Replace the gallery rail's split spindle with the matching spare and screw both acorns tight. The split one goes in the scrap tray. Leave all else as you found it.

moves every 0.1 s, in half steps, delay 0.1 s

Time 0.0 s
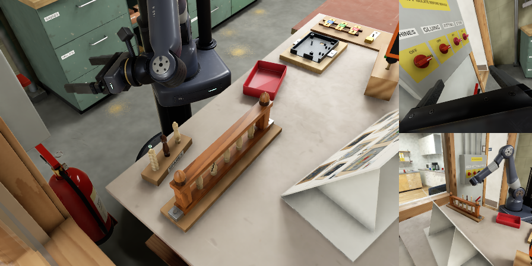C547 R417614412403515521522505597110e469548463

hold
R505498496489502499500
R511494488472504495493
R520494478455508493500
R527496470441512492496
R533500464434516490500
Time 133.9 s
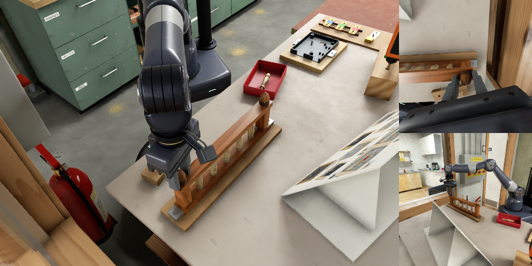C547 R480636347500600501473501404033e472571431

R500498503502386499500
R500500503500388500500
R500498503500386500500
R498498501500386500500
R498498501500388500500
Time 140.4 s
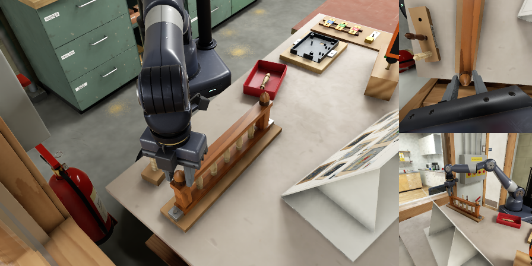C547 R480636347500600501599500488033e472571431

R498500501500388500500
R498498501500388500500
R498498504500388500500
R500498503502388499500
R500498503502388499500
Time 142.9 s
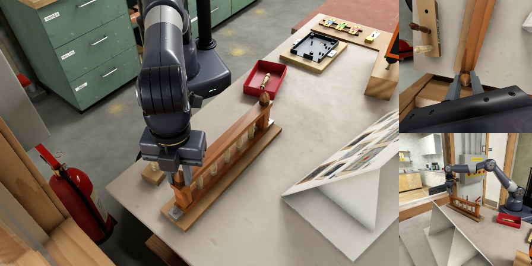C547 R480636347500600501593500462024e472572431

R500498503500608500500
R500498503501608502500
R500498503501606502500
R500498503501606502500
R500498503501606502500
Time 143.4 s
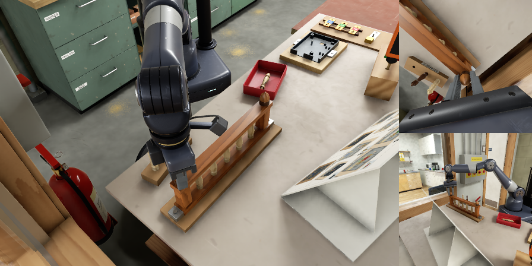C547 R480636347500600501517501401024e472572431

R500498503500606500500
R500498503500604500500
R501498502500570500500
R501498502500528500500
hold
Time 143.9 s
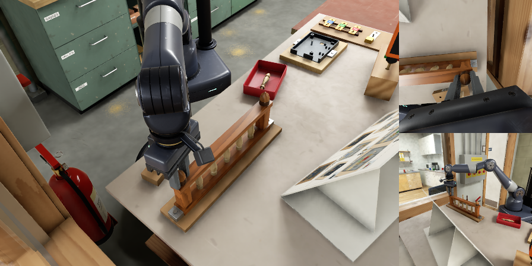C547 R480636347500600501449501414024e472572431

hold
R501498502500502500520
hold
hold
hold
hold
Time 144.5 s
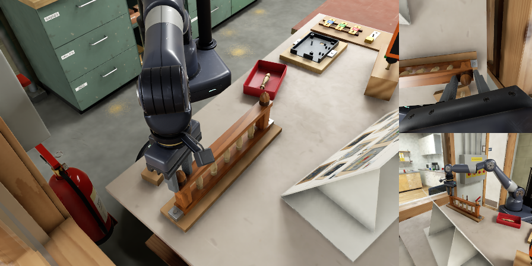C547 R480636347500600502448501414044e472572431

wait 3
R498476501494500500500
R498454501490500501500
R491440505483500501500
R485442507477500501500
R476448515473500499500
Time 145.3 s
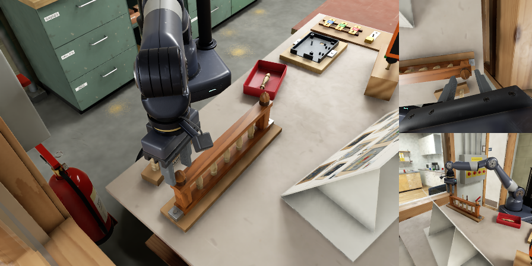C547 R480629347500600494448495415044e472567435

R468462521470500499500
R464468525467500499500
R464468525469500500500
R471474522476500499500
R482482515482500500500
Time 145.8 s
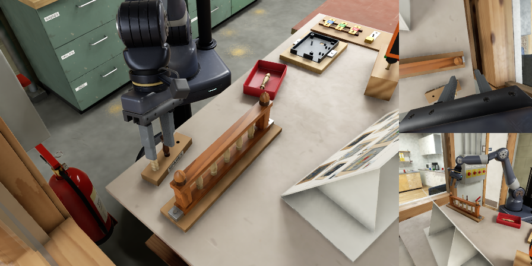C547 R471618352501594467448472419044e468551456

R491492508
hold
hold
R498498501
R498498501
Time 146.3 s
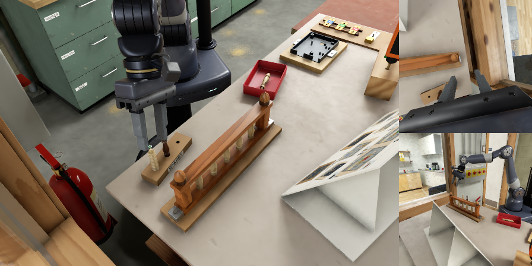C547 R469616354501591459448466422044e467548462

hold
hold
hold
hold
hold
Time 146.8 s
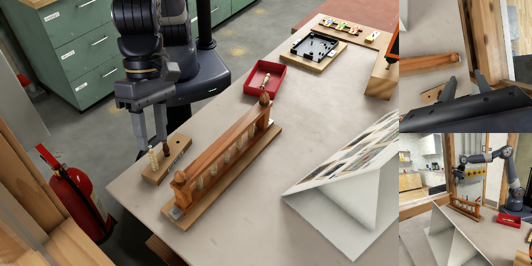C547 R469616354501591459448466422044e467548462

hold
hold
hold
hold
hold
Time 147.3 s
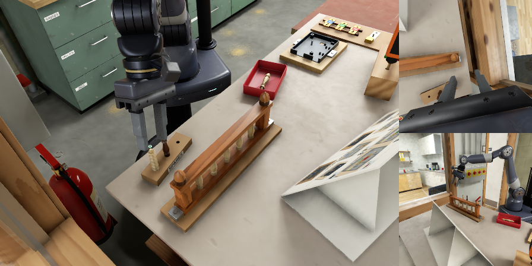C547 R469616354501591459448466422044e467548462

done
